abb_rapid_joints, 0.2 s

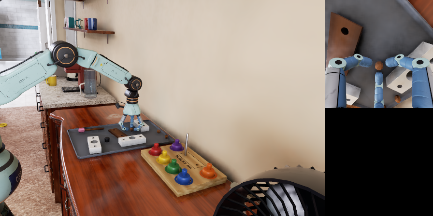R joints -14 46 69 -1 60 -2, 599 156 973, -1 0 -100, 95 30 0, 32, tips 0 -24 132, 21 12 133, -20 12 133. Torso joints 308. Base. Camera 381 -1034 1480, 29 91 -30, 96 -29 6
MoveAbsJ [-14.4,45.6,69.2,-1.4,60.3,-2.4], vmax, fine, tool0;
g_MoveTo 31.9;
Set_thumb [0.0,-24.1,132.4];
Set_index [20.9,12.2,132.6];
Set_middle [-20.1,12.1,132.8];
Set_torso [308.2];
Set_base [0.0,0.0,0.0];

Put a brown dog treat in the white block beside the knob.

MoveAbsJ [-14.4,45.5,69.3,-1.4,60.2,-2.4], vmax, fine, tool0;
g_MoveTo 29.4;
Set_thumb [0.0,-21.8,132.5];
Set_index [16.6,9.8,132.6];
Set_middle [-18.7,10.5,132.8];
Set_base [0.0,-0.1,0.0];
